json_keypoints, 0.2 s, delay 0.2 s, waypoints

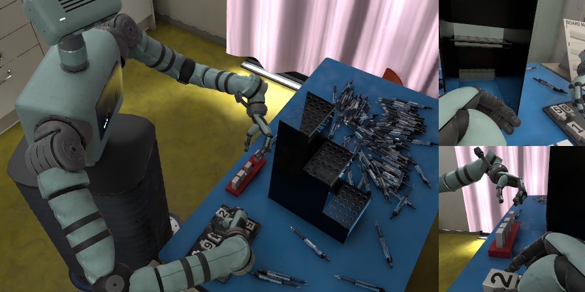R 433 -154 51, -57 49 -66, 60 79 6, 9, tips 13 25 104, 14 56 105, 6 36 59. L 493 51 101, -38 -69 -62, -88 48 0, 25, tips 13 -21 104, 17 -58 105, 3 -58 105. Base. Camera 506 -769 1081, -9 64 -76, 99 13 -1
{"right": {"points": [501.1, -212.5, 130.6, 424.2, -165.6, 49.9, 441.6, -142.8, 51.7], "thumb": [13.1, 24.7, 104.2], "index": [13.8, 55.6, 105.3], "middle": [5.7, 36.2, 58.7]}, "left": {"points": [538.5, 133.2, 175.8, 473.5, 61.5, 101.3, 512.9, 40.0, 101.2], "thumb": [13.1, -20.5, 104.0], "index": [17.2, -58.1, 105.0], "middle": [3.3, -58.0, 105.3]}, "base": [0.0, 0.0, 0.000]}

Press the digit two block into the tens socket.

{"right": {"points": [478.6, -219.7, 142.7, 436.8, -131.2, 72.6, 453.6, -121.6, 77.5], "thumb": [14.9, 40.9, 98.8], "index": [15.6, 39.3, 100.2], "middle": [5.7, 36.2, 55.7]}, "left": {"points": [533.7, 137.9, 172.2, 471.0, 54.7, 108.5, 513.1, 37.9, 105.2], "thumb": [13.2, -20.3, 104.0], "index": [17.0, -58.3, 105.3], "middle": [3.3, -58.1, 105.3]}, "base": [-0.2, -0.9, 0.000]}
